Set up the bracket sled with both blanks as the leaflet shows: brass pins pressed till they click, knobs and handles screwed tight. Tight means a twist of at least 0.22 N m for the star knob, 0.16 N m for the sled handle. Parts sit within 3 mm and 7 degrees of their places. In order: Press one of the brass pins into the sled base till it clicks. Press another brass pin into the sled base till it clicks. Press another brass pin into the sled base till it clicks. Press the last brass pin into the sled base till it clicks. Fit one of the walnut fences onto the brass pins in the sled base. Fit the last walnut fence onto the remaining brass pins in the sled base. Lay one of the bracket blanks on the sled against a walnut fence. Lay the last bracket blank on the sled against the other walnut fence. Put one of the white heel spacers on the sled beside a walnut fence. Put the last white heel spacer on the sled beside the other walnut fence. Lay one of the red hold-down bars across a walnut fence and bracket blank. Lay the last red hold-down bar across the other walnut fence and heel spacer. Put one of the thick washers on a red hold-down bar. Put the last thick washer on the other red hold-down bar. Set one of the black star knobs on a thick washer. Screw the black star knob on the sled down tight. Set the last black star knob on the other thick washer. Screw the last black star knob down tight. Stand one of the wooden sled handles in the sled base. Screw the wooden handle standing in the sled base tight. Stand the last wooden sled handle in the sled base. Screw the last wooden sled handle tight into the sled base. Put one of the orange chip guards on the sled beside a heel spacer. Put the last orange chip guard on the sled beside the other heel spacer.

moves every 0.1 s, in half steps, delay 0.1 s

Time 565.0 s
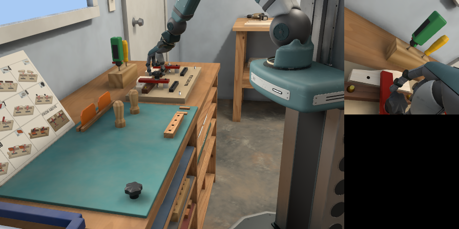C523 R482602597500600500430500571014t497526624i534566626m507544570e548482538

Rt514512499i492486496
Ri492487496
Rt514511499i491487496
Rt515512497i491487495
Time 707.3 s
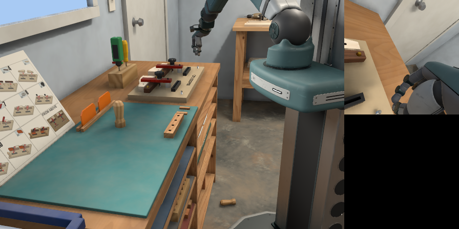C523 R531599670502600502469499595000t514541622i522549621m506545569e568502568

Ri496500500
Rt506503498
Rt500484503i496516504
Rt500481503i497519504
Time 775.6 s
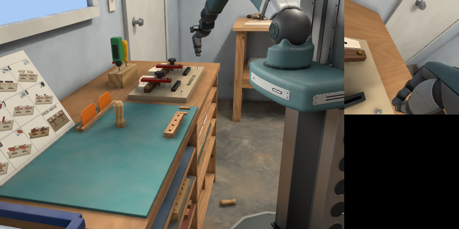C523 R531600670502600502469499595000t508546623i518547624m507544572e568503568

Rm500500497
Rm500500497
Rm500500497
Rm500500497
Rm500500497
Rm500500497
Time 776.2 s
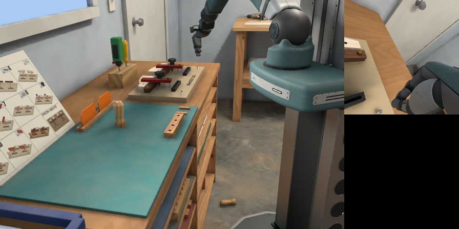C523 R531600670502600502469499595000t508548622i519544623m507544566e568503568

Rm500500497
Rm500501498
Rm500501498
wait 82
R531478500501502502500t508507498i501494498m500500501
R555460495499506502500t507491502i499511503m500500503
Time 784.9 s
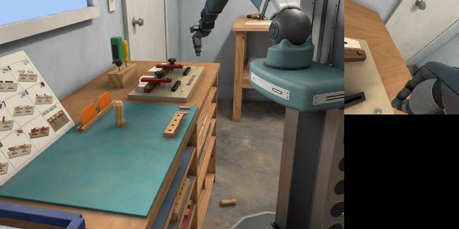C523 R531600670502600502469499595000t508548622i519544623m507545563e568503568

R584466487499510502500t505475503i497530504m500497507
R604486479499512502500t504470503i497537503m500497509
R615496474499514502500t505471501i497527500m500499508
R617500471499516502500i498512498
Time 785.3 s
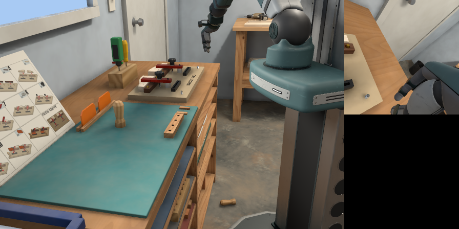C523 R544593666501600502477499597011t513529625i517568627m507543569e574494564

R616502468499516502500
R614502464499516502500
R616506461499516502500i500501500
R611518459498514501500
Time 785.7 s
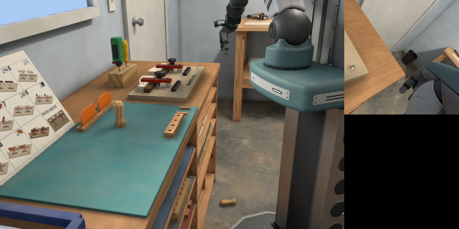C523 R563593660500600501488499599033t515514624i515580625m507543574e582487559

R594546463498512501500
R573574471499508502500
R550594484499504502500
R531602493
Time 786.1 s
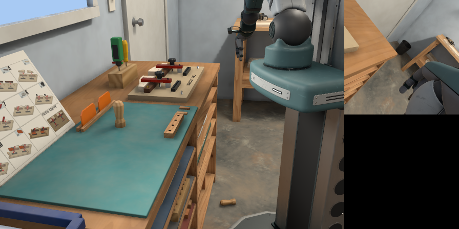C523 R581603651500600500500500600034t515513624i515580625m507543574e589487560

R522602498
R520602498
R518602499
R518604497
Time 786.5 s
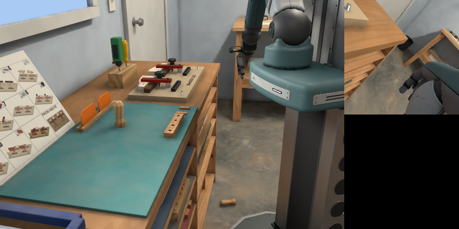C523 R583625650500600500501500600034t515513624i515580625m507544574e589500570

R516602498
R516600500
R516590500
R516578500
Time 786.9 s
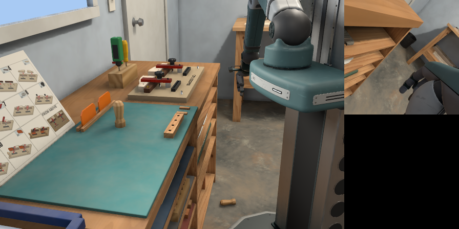C523 R583647650500600499501501600034t515513624i515580625m507544574e589517578

R516562498
R516548498
R516526500
hold
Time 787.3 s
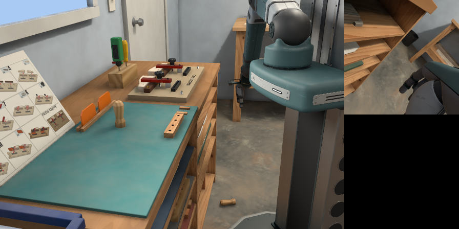C523 R583662650500600500501500600034t515513624i515580625m507544574e589530581

hold
hold
R514502498
R514506498
R515514500e500516500
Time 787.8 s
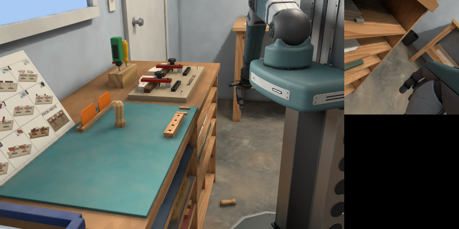C523 R583663650500600500501500600034t515513624i515580625m507544574e589531581

R516520500e500522500
R516526498e500528500
R515530500e500532500
R515538500e500540500
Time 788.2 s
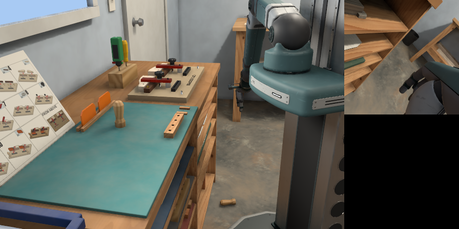C523 R583667650500600500501500600034t515513624i515580625m507544574e589535581

R515544500e500546500
R516550498e502552501
R516554498e501554502
R515546500e501548502
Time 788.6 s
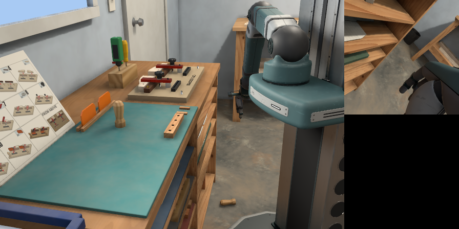C523 R583676650500600500501500600034t515513624i515580625m507544574e589545582

R515536500e500538500
R515538500e500540500
R514540498e500542500
R514542498e500544500
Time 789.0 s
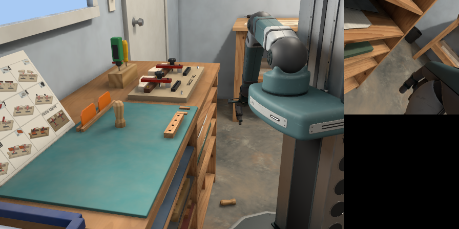C523 R583686650500600500501500600034t515513624i515580625m507544574e589554582

R515542500e500544500
R515540500e502544499
R515544500e500546500
R514548498e502550501
